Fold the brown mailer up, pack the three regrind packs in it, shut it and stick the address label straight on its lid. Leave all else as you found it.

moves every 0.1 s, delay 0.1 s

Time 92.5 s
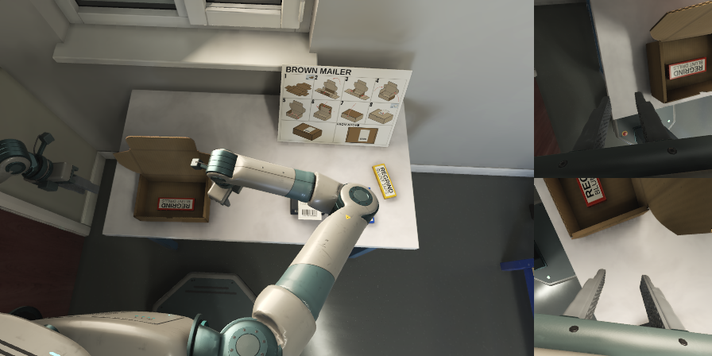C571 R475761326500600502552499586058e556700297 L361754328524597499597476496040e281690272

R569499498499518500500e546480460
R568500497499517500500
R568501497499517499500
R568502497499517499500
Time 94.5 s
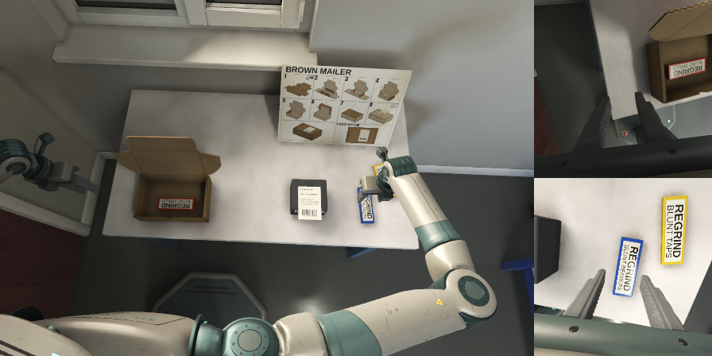C571 R587773326500600500600500502058e595676246 L361754328524597499597476496040e281690272

R502507499500501499500
hold
hold
hold
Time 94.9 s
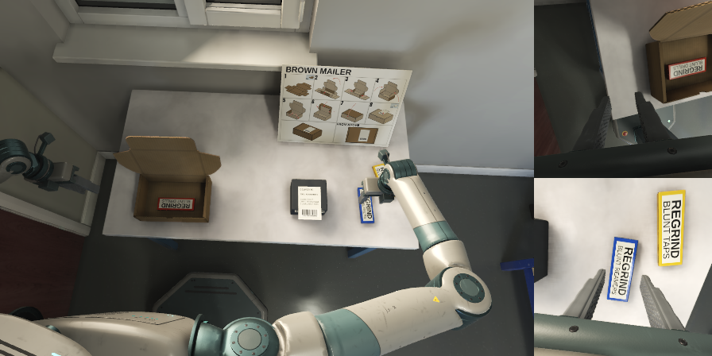C571 R589778326500600500600500501058e594678247 L361754328524597499597476496040e281690272

hold
hold
R497498500
hold
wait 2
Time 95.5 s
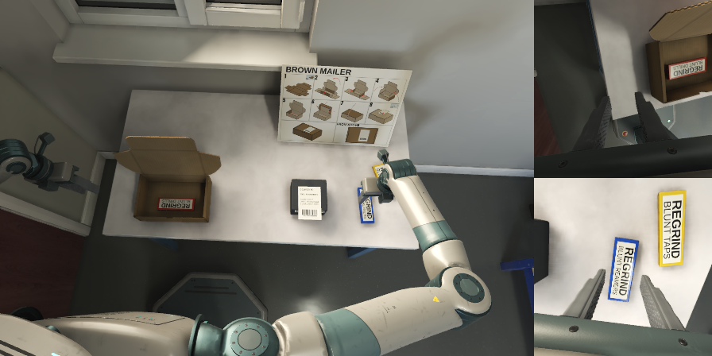C571 R589778326500600500600500501058e594678247 L361754328524597499597476496040e281690272

hold
R500516497500499500506
R500531495
R500538495
R500531496
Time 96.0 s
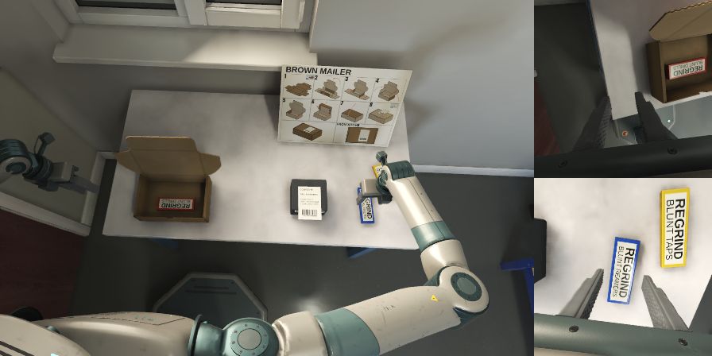C571 R589782325500600500600500502064e594680248 L361754328524597499597476496040e281690272

R500518498
hold
hold
R500499499
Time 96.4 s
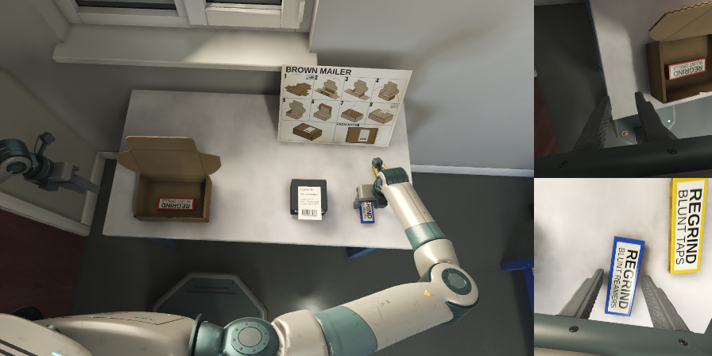C571 R589791325500600500600500502064e592684249 L361754328524597499597476496040e281690272

hold
R500499499500500500478
hold
hold
hold
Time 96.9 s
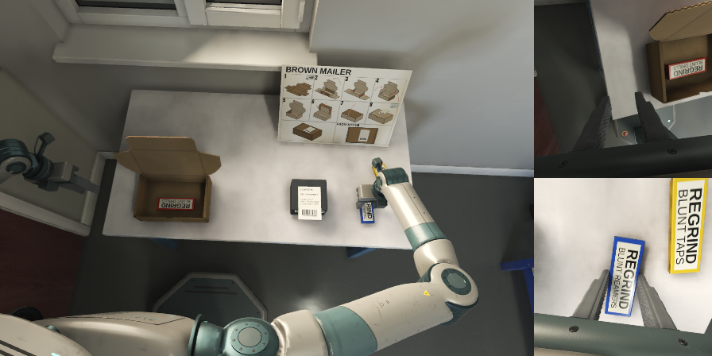C571 R589791325500600500600500502044e592684249 L361754328524597499597476496040e281690272

R499495499
R497477499501499500500
R492455500501498500500
R480443500500493500500
R467444499500488501500
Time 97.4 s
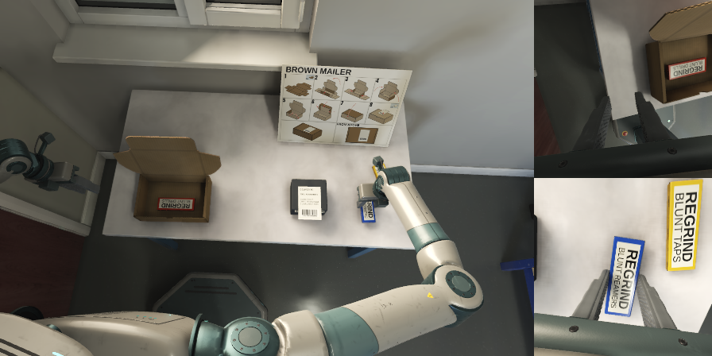C571 R588785325500600500600500503045e594681247 L362754328524597499597476496040e281690272

R453455499499483501500
R445464499499480501500
R438474500499478501500
R435482500500478501500e494505519
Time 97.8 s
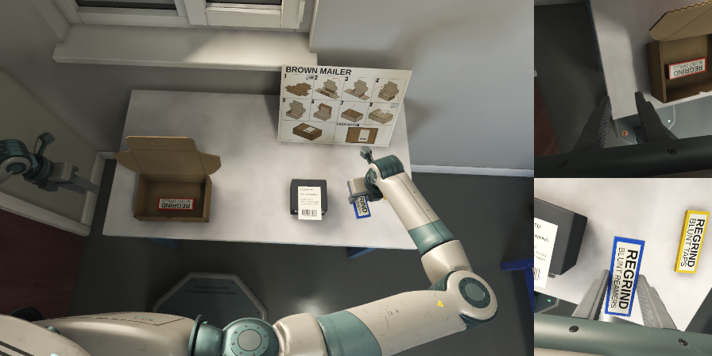C571 R574768325500600500598500520045e595676246 L361754328524597499597476496040e281690272

R434487500500478501500e492508523
R433491499500478501500e490511526
R432494499500478501500
R432497499500478500500
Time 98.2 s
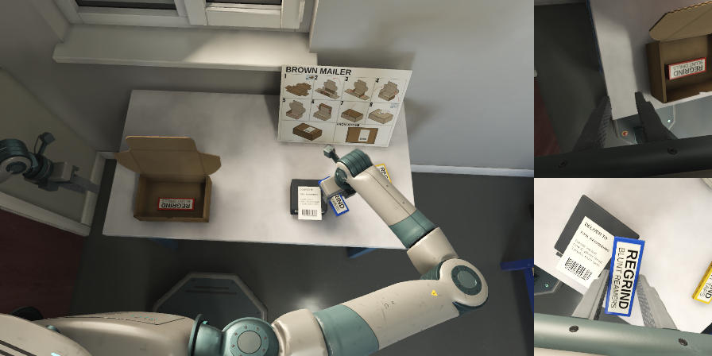C571 R552763325500600500589501546045e593678252 L361754328524597499597476496040e281690272

R432498500500479500500
R432500499500479500500
R432501499500480500500
R432502499500481500500
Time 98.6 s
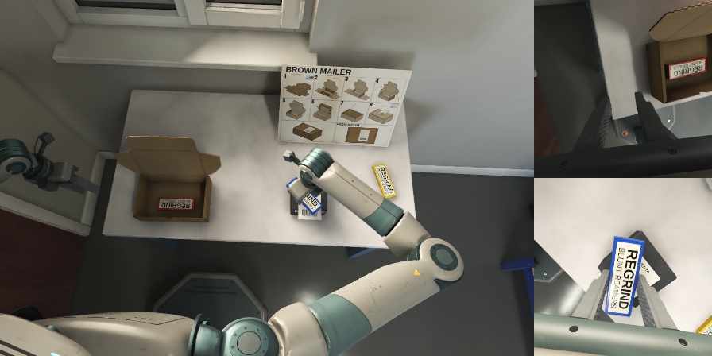C571 R531762325500600500576500565045e587685264 L361754328524597499597476496040e281690272

R432502500500482500500e466521544
R432502500500482500500e462520545
R432501499501483500500e459517545
R432500499501483500500e455518544
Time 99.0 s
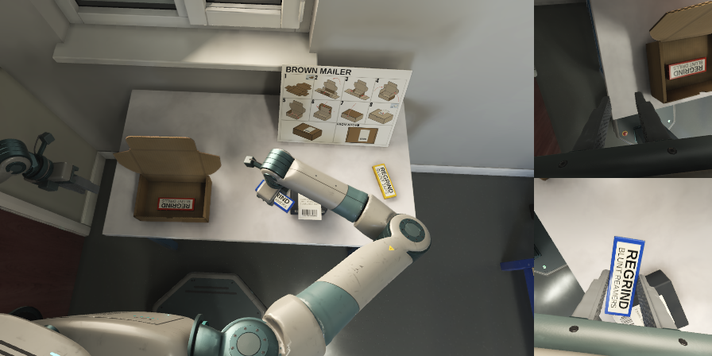C571 R507764325500600500559500581045e575693279 L361754328524597499597476496040e281690272

R432498499501484500500
R432498499500485500500
R433496499500486501500
R433494499500486501500
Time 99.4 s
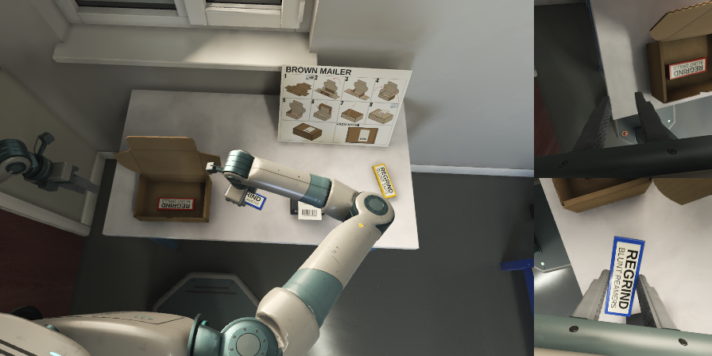C571 R480764326501600500540499592045e559699294 L361754328524597499597476496040e281690272

R433493499500486501500
R433492499500487500500
R433493499500487500500
R433496499500488501500
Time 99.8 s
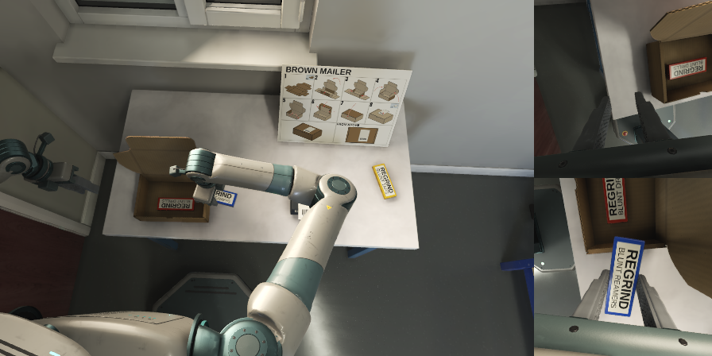C571 R456762326501600500524500597045e539702307 L361754328524597499597476496040e281690272

R435503499500488501500
R438510499501489501500
R447521499501491501500
R457532499501493501500
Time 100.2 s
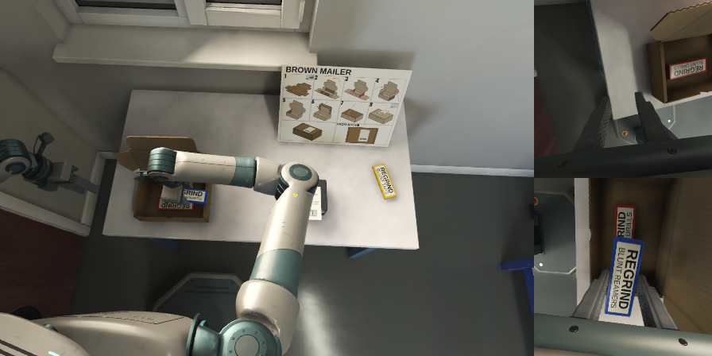C571 R433763326501600500509500600045e517704315 L361754328524597499597476496040e281690272

R472544499
R483550499500497501500
R494545499
R499535499
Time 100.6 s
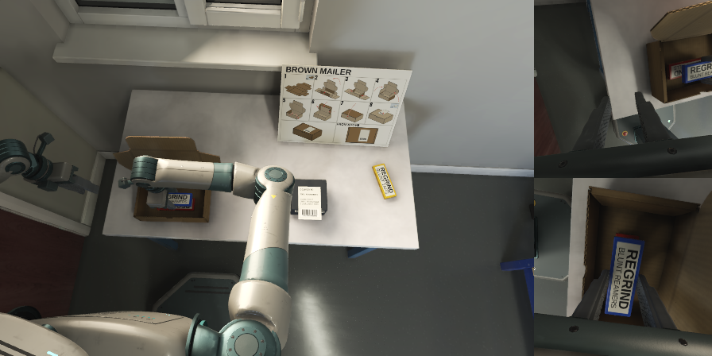C571 R421777326500600500502500600045e505711313 L361754328524597499597476496040e281690272

R502520500
hold
hold
R501499499
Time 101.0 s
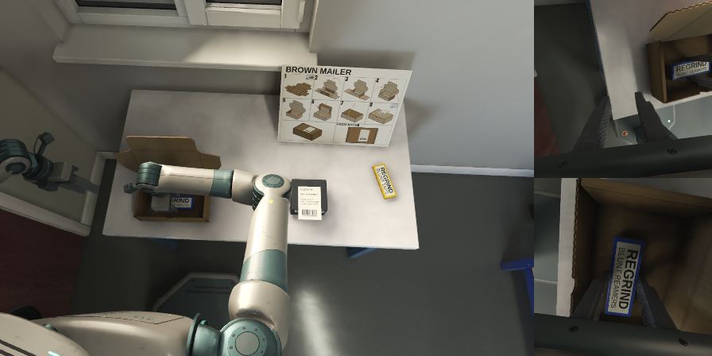C571 R420786326500600500501500600045e504715311 L361754328524597499597476496040e281690272

hold
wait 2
R501499499500500500512
hold
hold
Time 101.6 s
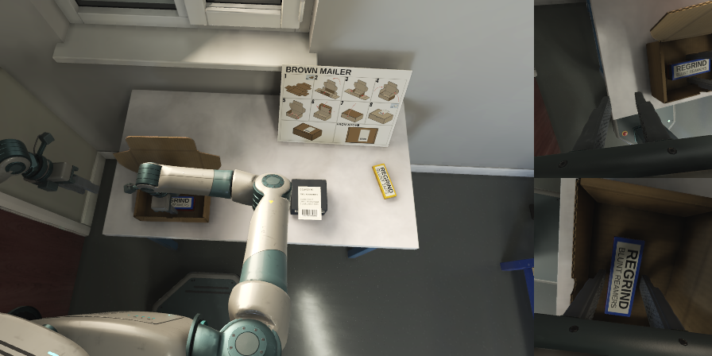C571 R420786326500600500501500600057e504715311 L361754328524597499597476496040e281690272

hold
R502489499e502492504
R505470499501501500500
R514455500501503500500
R525453501502505500500
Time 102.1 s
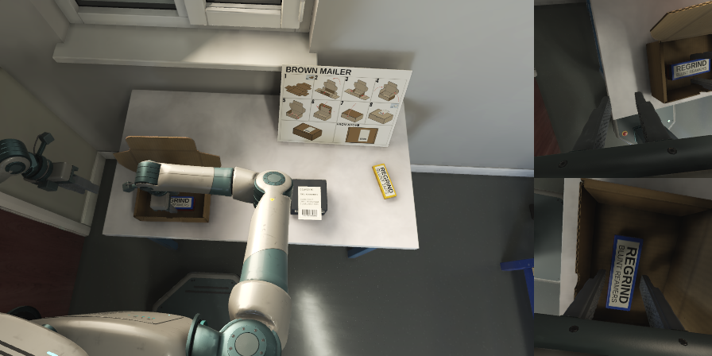C571 R421781326500600501502499600057e504713312 L361754328524597499597476496040e281690272

R539461502502507501500
R551470503503509501500
R560477504503511501500
R564483505504512500500
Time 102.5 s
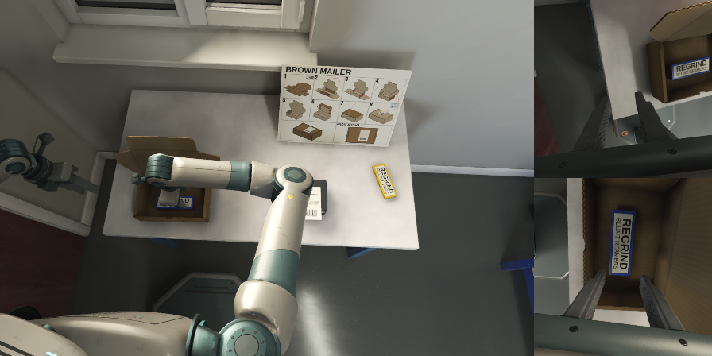C571 R434768327499600504511496599057e517707313 L361754328524597499597476496040e281690272

R566487505504513500500
R566491504504513501500
R567493504503513501500
R568495504503512502500
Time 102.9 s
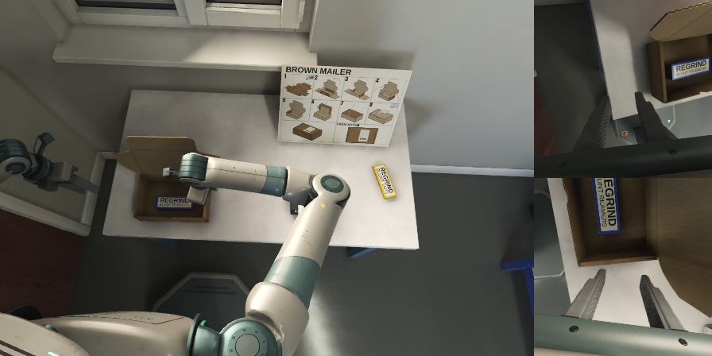C571 R457763329499600509526492596057e538703307 L361754328524597499597476496040e281690272

R568496504503513502500
R568497503503513502500e556484462
R567497504503513502500
R567497504503513502500
